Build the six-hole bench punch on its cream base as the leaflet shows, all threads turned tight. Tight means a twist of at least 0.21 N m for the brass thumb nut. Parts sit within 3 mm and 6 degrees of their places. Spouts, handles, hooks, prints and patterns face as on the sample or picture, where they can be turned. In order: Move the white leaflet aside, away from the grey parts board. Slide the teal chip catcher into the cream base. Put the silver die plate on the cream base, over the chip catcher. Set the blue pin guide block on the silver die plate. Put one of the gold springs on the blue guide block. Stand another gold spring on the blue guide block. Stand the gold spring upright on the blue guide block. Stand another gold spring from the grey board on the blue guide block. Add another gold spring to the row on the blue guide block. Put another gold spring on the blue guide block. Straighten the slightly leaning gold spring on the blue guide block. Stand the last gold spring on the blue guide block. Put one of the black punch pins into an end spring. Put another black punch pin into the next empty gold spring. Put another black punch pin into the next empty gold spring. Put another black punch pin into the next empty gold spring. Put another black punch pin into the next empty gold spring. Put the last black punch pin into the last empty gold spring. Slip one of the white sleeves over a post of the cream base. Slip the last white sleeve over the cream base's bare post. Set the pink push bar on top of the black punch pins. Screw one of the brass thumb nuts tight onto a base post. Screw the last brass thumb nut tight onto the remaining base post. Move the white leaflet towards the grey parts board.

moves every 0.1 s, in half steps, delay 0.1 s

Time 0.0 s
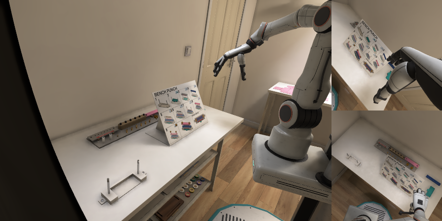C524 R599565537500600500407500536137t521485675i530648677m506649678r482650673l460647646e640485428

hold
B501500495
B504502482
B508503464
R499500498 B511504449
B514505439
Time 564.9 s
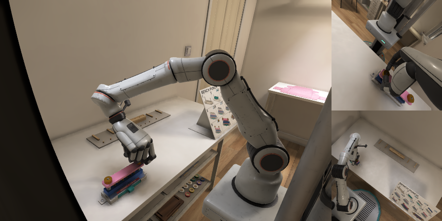C524 R479630408500600500588500452010t524544654i526586657m509564589r486561579l469559572e542528402

hold
R502502501499500502500
hold
hold
Rt501506498i500494498
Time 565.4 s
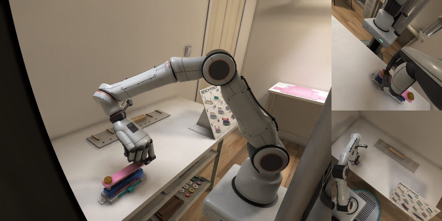C524 R479630408500600500586500449010t524544654i526586657m509564589r486561579l469559572e542528403

Rt500501500i500499500
Rt500499500i500501500
Rt500498500i500502500
Rt500497500i500502500
Rt500497500i500503500
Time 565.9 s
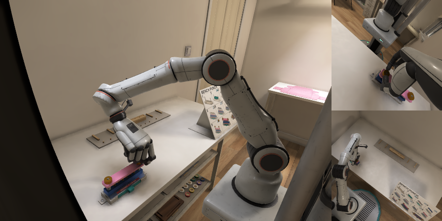C524 R479630408500600500586500449011t524543654i525588657m509564589r486561579l469559572e542528403

Rt500494500i500507499m500499506r500500504l501498505
Rt500497500i499506499m500499508r500498505l500498505
Ri499504500m500501510r500497510l501498508
Ri499500500m500500509l501499506
Rm500499508r500500505l500500504
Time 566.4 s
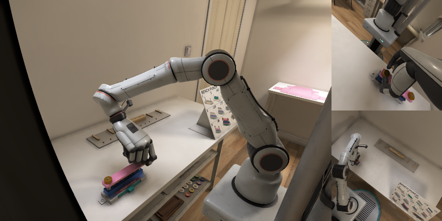C524 R479631408500600500586500449020t524538654i524595656m509563596r486559585l469557577e542528403

Rr500500503l500500502
R503498500500492500500r500500503l500500502
R503498500500478500500m500500502
R503500500500460500500r500499502l501500502
R504500501500440500500l501499501
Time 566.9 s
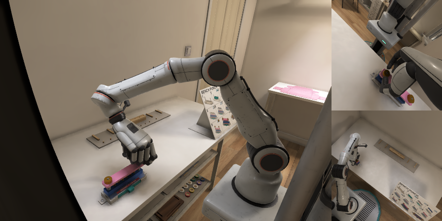C524 R479630408500600500591500459019t524538654i524595656m509562605r486558593l469556583e541528402

R506498499502424501500l501499501
R504498498502414501500
R503498500503406500500
R504498501503404500500
R504498501503402500500
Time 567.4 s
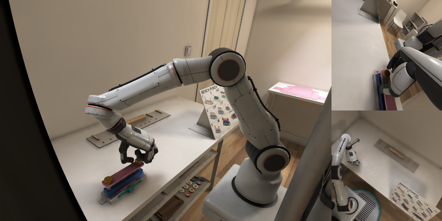C524 R479631409499600499594501535019t524538654i524595656m509562606r486557594l470555584e544526394

R504496501503404500500
R503496500502404501500
R503496500502404501500
R503498502502404501500
R503498502502402501500
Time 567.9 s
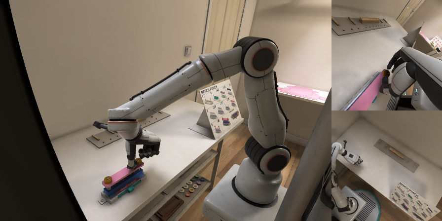C524 R479631409500600499532501595019t524538654i524595656m509562606r486557594l470555584e561516388

R503496502500404503500
R503496500500404503500
R503498500500408503500
R503498500500418503500
R502498501500432503500
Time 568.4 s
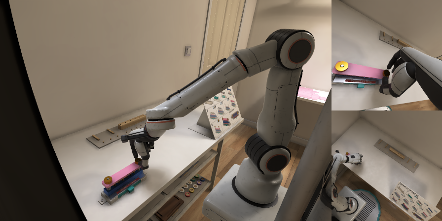C524 R479631409501600500447501585019t524538654i524595656m509562606r486557594l470555584e585510391

R502496501499450504500
R502496501499470504500
hold
hold
R502498501500500500500
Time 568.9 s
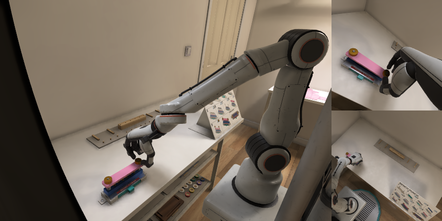C524 R479630409499600500423499563019t524538654i524595656m509562606r486557594l470555584e595509392

hold
R502500501
Rt500505500i500496500
hold
Ri500495500
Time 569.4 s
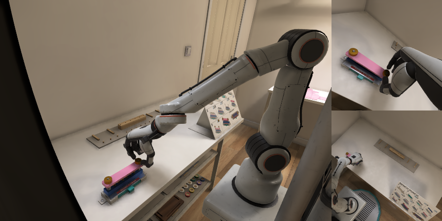C524 R479631409500600500423500563016t524541654i524593656m509562606r486557594l470555584e595509392

Ri500495500
Rt500501500
Rt500502500i500500501
Rt500498500i500499500
Rt501502499i501495498m500500498r500501498l500500499
Rt501507497i502491496m500499495r500500496l501500496
Rt501510496i502489495r500500496
R503498500499508502500m500500495r500500496l501501496
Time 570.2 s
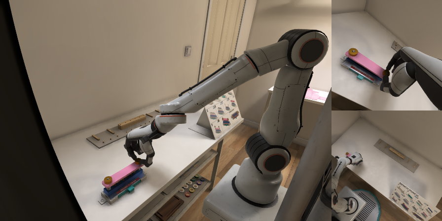C524 R479631409500600500423500563009t524544654i525588656m509561603r486557592l470555583e595509392

R503498500500522500500t501510497i501489496m500500495r500500496l501501496
R503500500500538500500i502489495r500500496
R503500500500556500500m500500496r500501496l500501497
R503500500498566499500m500500496r499501496l500501497
R501500498500570497500m500500496r499501496l500501497
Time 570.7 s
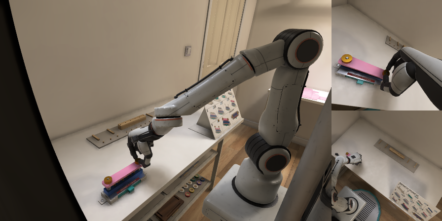C524 R479630409499600500443500582008t524545654i525587657m509561596r486557586l470557577e589509392

R501502498501572498500m500501496r499501496l500501497
R501502498501574498500
R501502498500574497500
R501502498500574497500m500502498r500502499l500501499
R500502500498574499500
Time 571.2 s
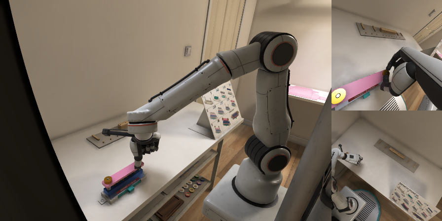C524 R480630409499600500500500600008t524545654i525587657m509562591r486558581l469558573e571513389

R500502500498574499500
R500500500498572499500r500502499
R500502500498574499500
R500502500498574499500
R500502500498572499500
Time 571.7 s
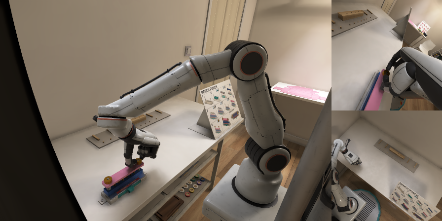C524 R480630409499600500564501577009t524545654i525587657m509564589r486561580l469559572e553520389

R500502500498574499500
R502502501498574499500
R500500503498574499500
R500500503497574500500
R500502503497572500500
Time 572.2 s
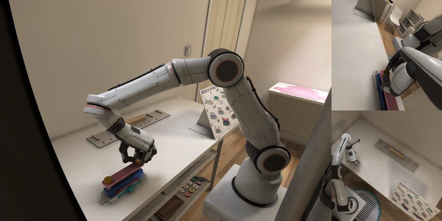C524 R479630408500600501599500511009t524545654i525587656m509564589r486561579l469559572e542527395

R500502503497568500500
R500500503497562500500
R502500501499548502500
R503500502499530502500
hold
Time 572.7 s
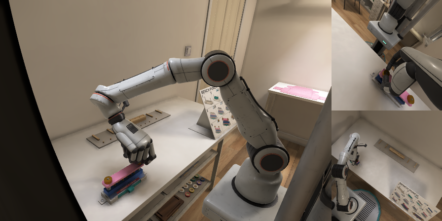C524 R479630408500600501589500454009t524545654i525587656m509564589r486561579l469559572e541528402

hold
R503500502499500502500t502507497i501492496
Rt500502499i500497499
Rt500499500i500501500
R502500501t500499500
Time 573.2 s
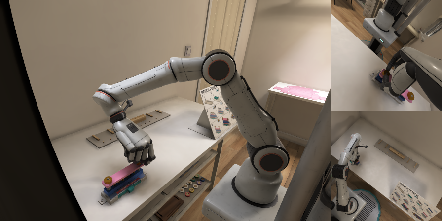C524 R479630408500600500586500449010t524545654i525587656m509564589r486561579l469559572e542528403

Rt500498500i500502500
Rt500497500i500502500
Rt500494501i499506500m500499502r500499502l500499502
Rt500496501m500499508r500500505
Rm500497511r500498505l501497507
Ri500501500m500498511r500497509l501499504
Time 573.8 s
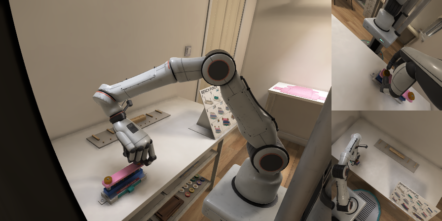C524 R479631408500600500586500450018t523539655i524594657m509563592r486560582l468558574e542528403

Rt501500500m500500508l501498508
Rr499501505
R503498500500498500500m500501503r500500503l501499505
R503498500500486500500r500500503
R503500500500470500500r500499502
